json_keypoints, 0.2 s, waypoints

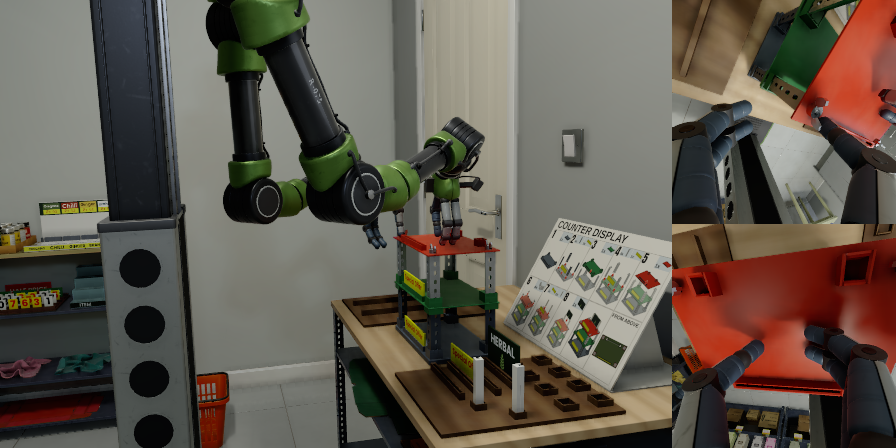R 498 159 259, 1 16 -99, 0 -99 -16, 42, tips 0 -30 145, 12 29 147, -12 29 147. L 412 296 238, 20 -39 -90, 41 -80 44, 67, tips 0 43 145, 12 -41 147, -12 -41 146. Base. Camera 23 -1069 474, 18 97 -14, 98 -19 -3
{"right": {"points": [497.1, 139.4, 377.2, 497.7, 189.0, 263.6, 497.8, 128.1, 253.8], "thumb": [0.0, -29.6, 145.2], "index": [11.5, 29.2, 146.6], "middle": [-11.5, 29.1, 146.5]}, "left": {"points": [388.1, 343.0, 345.7, 429.3, 261.4, 256.7, 394.0, 330.8, 218.8], "thumb": [0.0, 42.9, 145.1], "index": [11.5, -41.0, 146.7], "middle": [-11.5, -40.6, 146.5]}, "base": [0.0, 0.0, 0.000]}

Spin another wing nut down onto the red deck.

{"right": {"points": [496.4, 136.3, 360.8, 496.5, 192.5, 248.8, 496.7, 121.1, 236.4], "thumb": [0.0, -29.7, 145.2], "index": [11.5, 37.3, 148.6], "middle": [-11.5, 39.6, 149.4]}, "left": {"points": [381.8, 353.8, 344.5, 422.1, 272.7, 255.4, 388.0, 339.7, 218.3], "thumb": [0.0, 39.8, 146.1], "index": [11.5, -41.1, 146.3], "middle": [-11.5, -41.5, 146.7]}, "base": [0.0, -0.4, 0.000]}
